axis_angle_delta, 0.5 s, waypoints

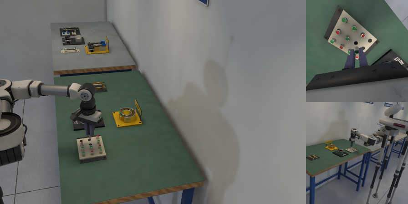R 548 251 76, 1 0 -100, -77 64 0, 12. Base. Camera 445 -876 955, 29 80 -53, 95 -30 6

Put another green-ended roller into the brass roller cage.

position: 4.1 14.6 1.6; rotation: -0.22 0.93 0.28 0.1; gripper: 0.9
base: 0.0 0.0 0.0
